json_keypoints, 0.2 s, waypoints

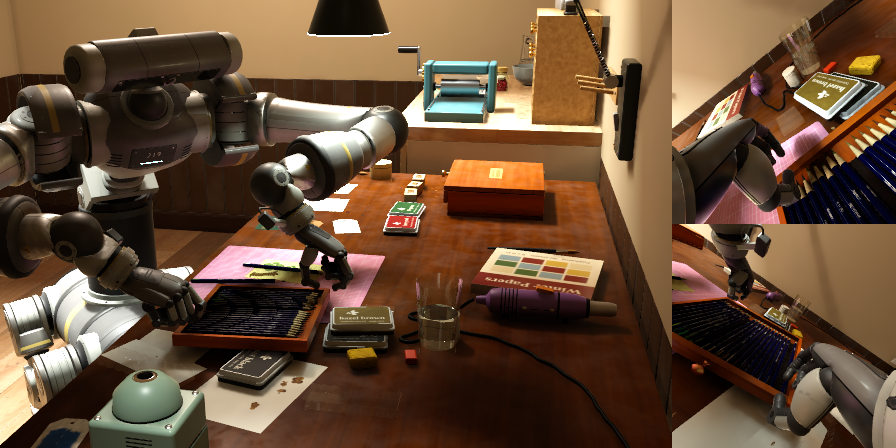R 735 -118 41, -3 26 -96, 65 74 18, 10, tips 14 24 90, 14 56 91, 5 36 62, -8 34 56, -18 33 50. L 712 148 29, 7 -8 -99, -63 -78 2, 10, tips 14 -23 90, 14 -55 92, 5 -36 62, -8 -34 56, -18 -33 50. Camera 1783 -490 545, -81 50 -30, 53 85 -1
{"right": {"points": [738.1, -149.3, 157.0, 725.3, -128.7, 38.5, 744.6, -106.8, 44.0], "thumb": [14.1, 23.5, 90.2], "index": [14.4, 55.6, 91.5], "middle": [5.3, 36.2, 62.1], "ring": [-8.1, 34.0, 55.6], "little": [-18.0, 32.7, 49.9]}, "left": {"points": [703.1, 158.3, 148.6, 702.2, 136.7, 29.7, 721.1, 160.1, 29.1], "thumb": [14.1, -23.3, 90.3], "index": [14.4, -55.5, 92.0], "middle": [5.1, -36.5, 62.3], "ring": [-8.2, -33.6, 55.7], "little": [-18.0, -32.9, 50.0]}}

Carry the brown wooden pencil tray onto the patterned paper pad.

{"right": {"points": [739.2, -147.6, 143.0, 726.3, -127.0, 24.5, 745.7, -104.9, 30.0], "thumb": [14.2, 23.4, 90.2], "index": [14.0, 55.7, 92.0], "middle": [5.3, 36.3, 62.1], "ring": [-8.1, 34.0, 55.7], "little": [-17.7, 32.7, 50.1]}, "left": {"points": [702.0, 156.7, 134.6, 701.1, 135.0, 15.7, 720.1, 158.5, 15.1], "thumb": [14.3, -23.9, 89.4], "index": [14.5, -56.2, 91.4], "middle": [5.0, -36.9, 62.2], "ring": [-8.4, -33.6, 55.7], "little": [-17.6, -32.2, 50.1]}}
